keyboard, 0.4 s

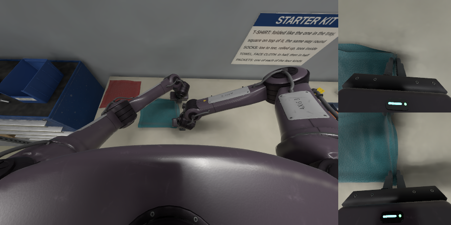R 63 683 268, -9 94 33, 100 8 4, 10. L 52 682 438, -9 96 28, 100 8 4, 9. Base. Head 0 63. Camera 713, 0 89 45, 100 0 0

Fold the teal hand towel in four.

R> a16 r40 l1 x3 L> a16 r40 s1 l1 x3
